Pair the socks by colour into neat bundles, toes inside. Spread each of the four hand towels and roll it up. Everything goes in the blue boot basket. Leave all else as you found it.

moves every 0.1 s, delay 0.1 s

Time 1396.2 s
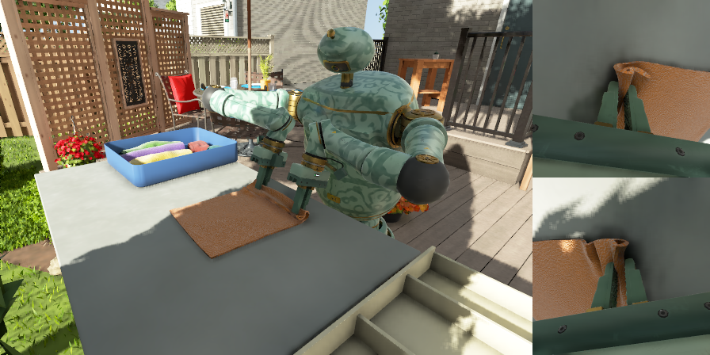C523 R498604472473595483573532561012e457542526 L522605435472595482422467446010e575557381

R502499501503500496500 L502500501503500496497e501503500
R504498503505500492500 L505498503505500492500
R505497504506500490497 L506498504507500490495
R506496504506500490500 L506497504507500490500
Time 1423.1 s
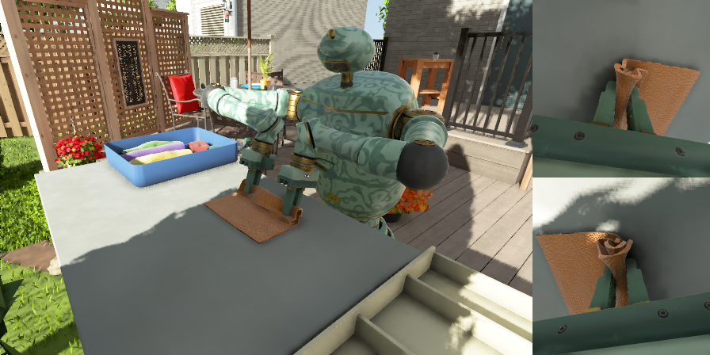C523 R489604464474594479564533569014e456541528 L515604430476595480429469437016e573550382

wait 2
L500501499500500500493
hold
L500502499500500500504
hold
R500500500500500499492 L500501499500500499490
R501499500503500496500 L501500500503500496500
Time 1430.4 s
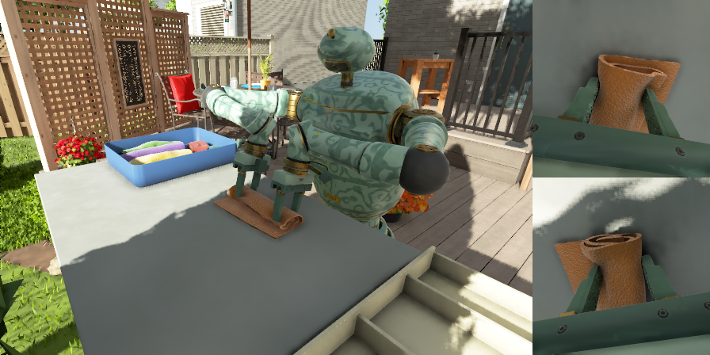C523 R486604460478596483566527570042e456542528 L512605426480597484428475436047e574552382

R497501498499500502493 L496499497498500503490
R497500498499500502500 L497499497498500502490
R497500499499500502491 L498500497498500501491
R496500499 L497500497499500501500
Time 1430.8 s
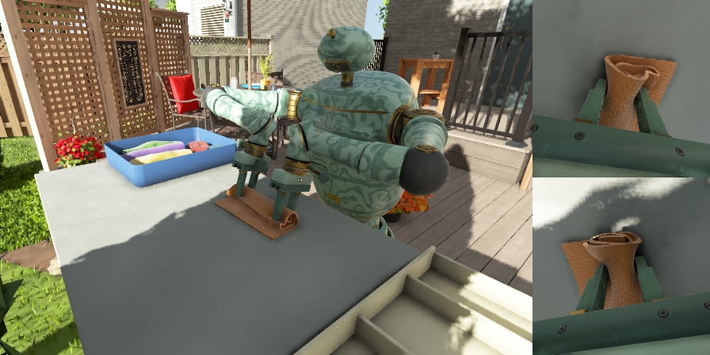C523 R485604459476595481565531569029e456541528 L510605425477596482428471437029e573552382

R497500498499500501492 L497499497499500502492
R497500498 L497498497
R497500499500500501500 L498499498499500501500
L499499499
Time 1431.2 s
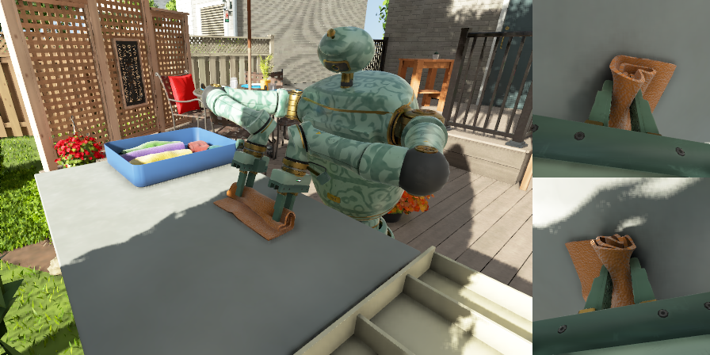C523 R484604459474595480565532569023e456541528 L509605424475595481429469437022e574552382

hold
R499500500500500500493 L500499500500500500493
hold
L500499499
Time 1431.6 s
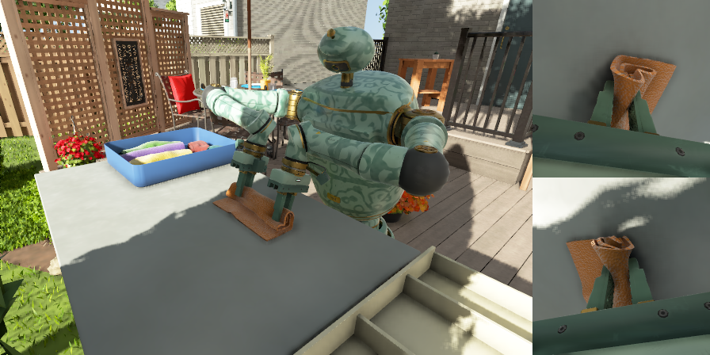C523 R484603458474594480564533569019e456541528 L509604424475595480429468437019e574552382

R499500500500500501490 L500499499499500500491
R499500500500500501490
hold
hold
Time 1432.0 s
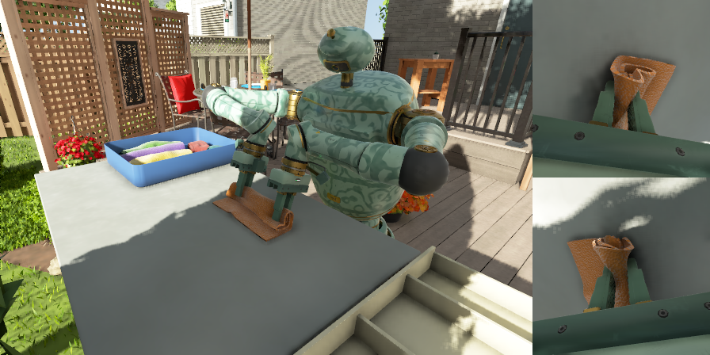C523 R483603458474594479564533569016e456541528 L509604424475595480429468437017e573552382

hold
R499500501500500500504 L500500500500500500504
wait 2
R502499502504500496492 L503497502503499497490
R504498504507500492500 L505495504506499493500
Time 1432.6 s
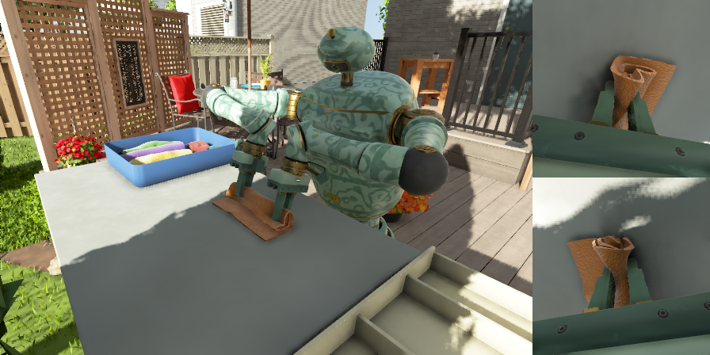C523 R484603458476595481565530570016e456541528 L509604424477596482429471436016e573552382

R506497505507500491500e501496499 L506494504507500492492
R506496505507500491500e501496498 L507494505507500491500
R506494504508500490500 L507493504507500491500
R504493504509500489500 L505492504508500490500
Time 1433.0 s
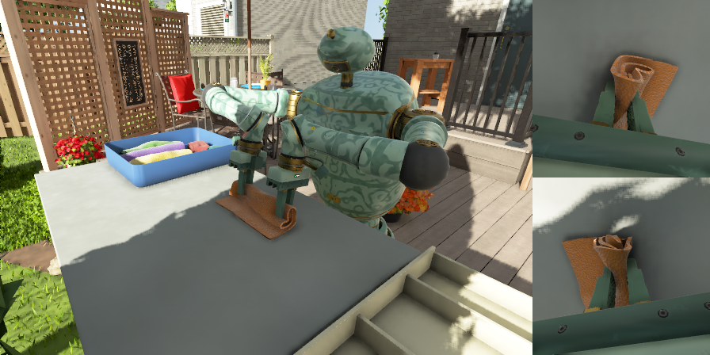C523 R486601460490599492568513572015e456540527 L512601426489599492426486434015e573549382

R504493504509500489500 L505491504508500489500
R505493503509500490500 L506491504508500490500
R505492503509500490500 L506491503509500490500
R504492503509500489500 L505491503509500489500
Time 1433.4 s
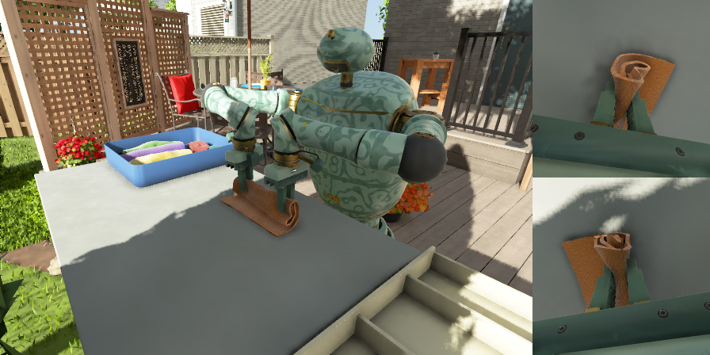C523 R488598461506600506569492572015e457540525 L514598427504600504426506433015e572546383

R503495503509500489500 L503494503508500489500
R501498502509500489500 L502497502508500490500
R501499501508500489500 L502499500508500490500
R501499501509500489500 L502499500508500490500
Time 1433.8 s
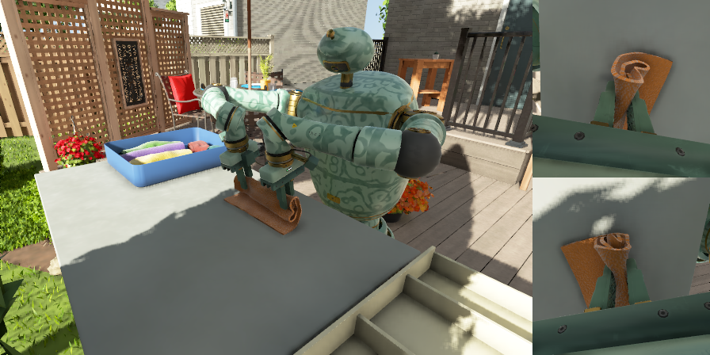C523 R489597462523596518565471570015e458541522 L515596428520597516428525435015e569545384

R501499501509500490500 L501498501508500490500
R501499501509500489500 L501498500508500490500
R499502500508500490500 L500502499508500490500
R497506498507500491500 L497506498507500491500
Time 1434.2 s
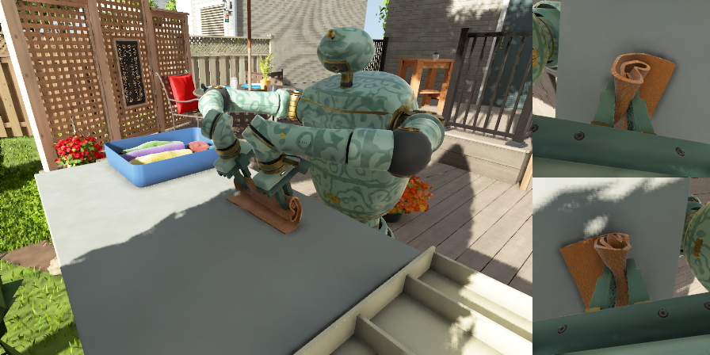C523 R488597462537588530559453565015e460542517 L515596428533590527433543439015e565545386

R493507495505500495500 L494508495504500495500
R490505493 L493507493
R492503494 L494505495
R494503496 L496504496
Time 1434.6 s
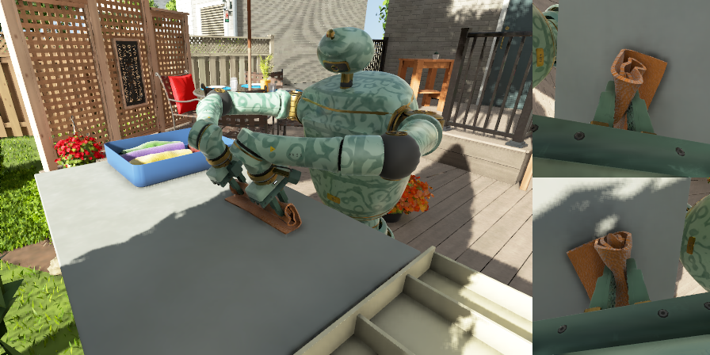C523 R485599459541585533557447563015e462543512 L512599425537588530435548441015e562547388

R495503497 L496504497500500499500
R495502496500500500511 L496503497500500499512
R494502496499500502500 L496502496500500500500
R494501496498500503530 L495501495499500501527
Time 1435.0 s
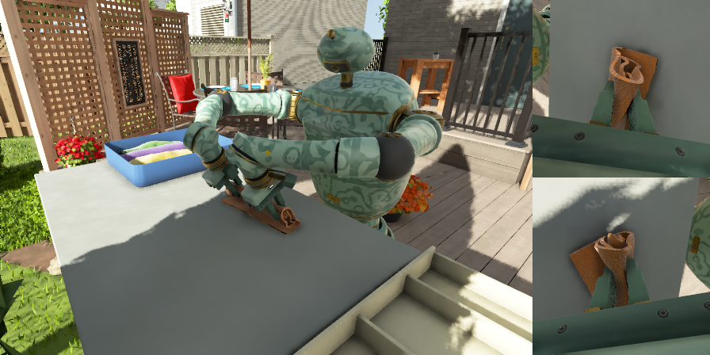C523 R482601457540586533558449563015e463544511 L509601424537588530435548441027e560548389

R494500495497500504500 L494500495499500502500
R494500495497500504532 L494500495499500502500
R494499495 L494500495
R494499495500500500519 L494498495500500500503
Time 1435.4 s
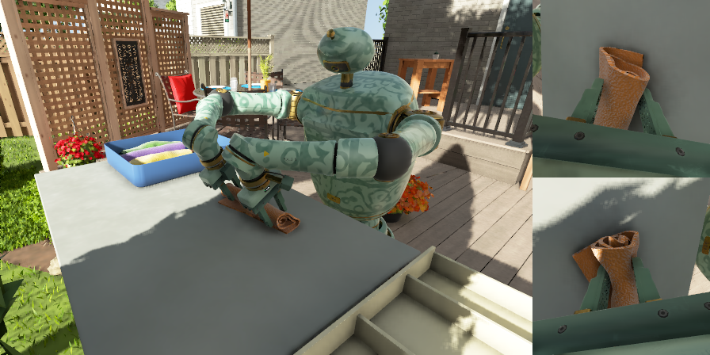C523 R479601454536588530560454565047e463543510 L507601421535589529434546440046e559549390

R495498495 L495498495
R495498495 L495498495
R494498495498500502500 L494498494498500501500
R494499494497500504504 L493499494497500503505
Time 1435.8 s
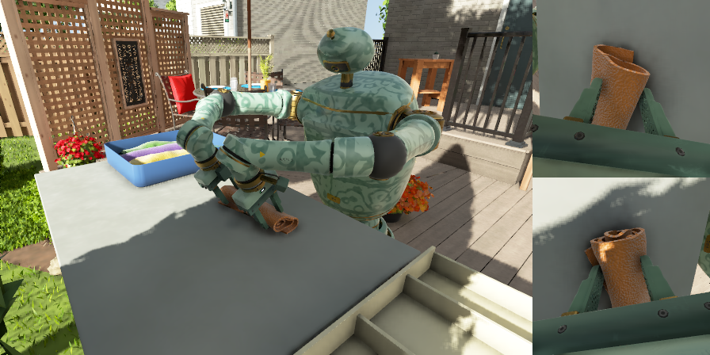C523 R477600452536589529560454565048e465542508 L504601419535589528434545440049e557548392

R494499494497500504500 L493499495496500504500
R494498494496499505500 L494499495496500505497
R495495496493499509500 L496494497494500509500e509501493
R497490499491500512496 L499489498491500512495e515499489
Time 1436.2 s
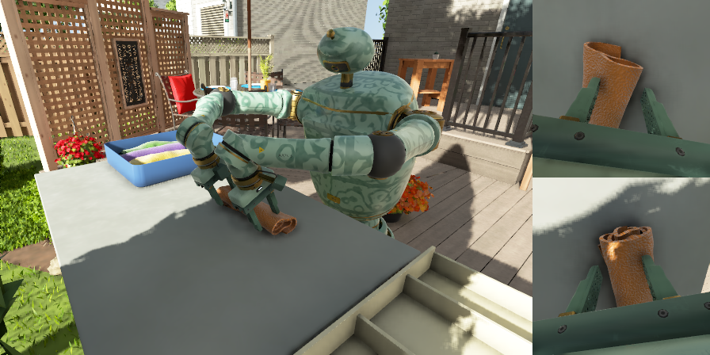C523 R474600449527594523564465569052e464541509 L501600416527594522430535437054e559548390

R499487500489500513500 L500487499489500513500
R500487499489500514500 L500487500489500513500
R503490502490500513500 L503490502490500512500
R506492504490500512500 L507493505490500512500
